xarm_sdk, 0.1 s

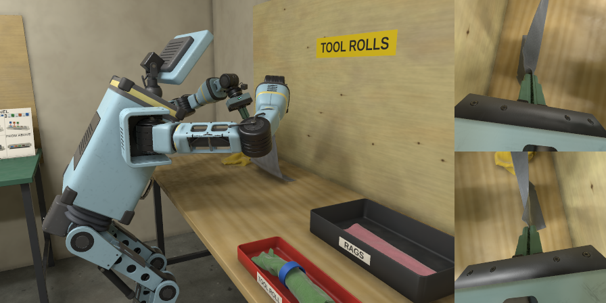R 571 -143 241, 23 48 -85, 97 0 26, 3. L 573 84 240, 22 -47 -85, -97 -1 -25, 2. Base. Camera -137 -1403 501, 37 90 -24, 92 -38 -2
right.set_servo_cartesian([571.2, -142.8, 241.4, 162.9, -27.7, 98.1])
right.set_gripper_position(20)
left.set_servo_cartesian([572.9, 84.1, 239.9, -163.9, -27.4, -97.2])
left.set_gripper_position(18)
base.move(0.0, 0.0, 0.0)

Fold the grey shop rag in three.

right.set_servo_cartesian([538.1, -143.0, 219.7, 167.0, -26.3, 96.3])
right.set_gripper_position(43)
left.set_servo_cartesian([539.8, 83.2, 218.3, -167.6, -25.6, -95.5])
left.set_gripper_position(35)
base.move(0.0, -0.2, 0.0)
